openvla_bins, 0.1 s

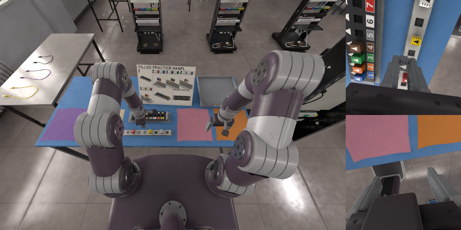R 246 76 717, 0 53 85, 100 0 0, 94. L -193 62 854, -1 52 86, -1 86 -52, 21. Base. Camera 854, 0 -52 -85

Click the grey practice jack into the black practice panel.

128 128 128 128 128 128 255 131 117 134 128 128 128 0 128 128 128
